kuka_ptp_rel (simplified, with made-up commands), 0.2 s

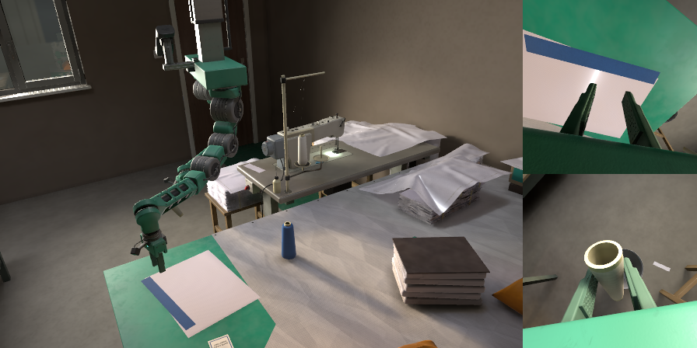R joints -35 -43 27 92 130 73 47, 314 -141 661, 48 -19 -85, -36 -93 0, 40. L joints 46 23 37 35 39 -117 16, 412 669 826, 0 -1 -100, 39 -92 1, 44. Torso joints 292. Base. Camera 360 1930 1727, -26 -87 -41, -95 31 -6

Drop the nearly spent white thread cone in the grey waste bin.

R: PTP_REL {A1 1.01, A2 4.11, A3 -3.90, A4 -6.42, A5 -0.25, A6 -4.84, A7 7.74}
R: GRIP(33.8)
L: PTP_REL {A1 0.87, A2 5.22, A3 -4.19, A4 -3.36, A5 -1.76, A6 3.37, A7 -2.64}
